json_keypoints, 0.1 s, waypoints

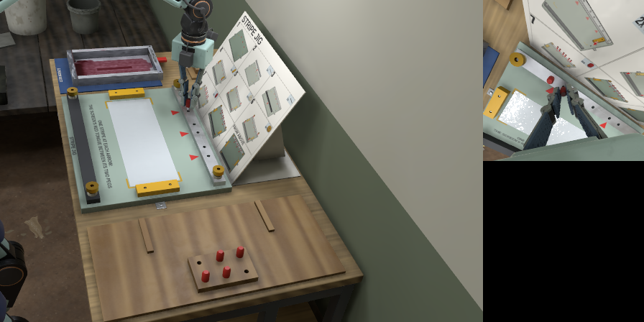R 619 238 72, 0 0 -100, 78 -62 0, 14. Base. Camera 241 -1023 943, 32 71 -63, 94 -32 12
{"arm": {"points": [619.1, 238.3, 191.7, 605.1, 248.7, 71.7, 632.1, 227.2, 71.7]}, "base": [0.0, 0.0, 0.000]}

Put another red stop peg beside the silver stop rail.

{"arm": {"points": [619.3, 238.3, 189.7, 610.9, 244.2, 69.7, 626.4, 231.7, 69.6]}, "base": [0.1, -0.1, 0.000]}
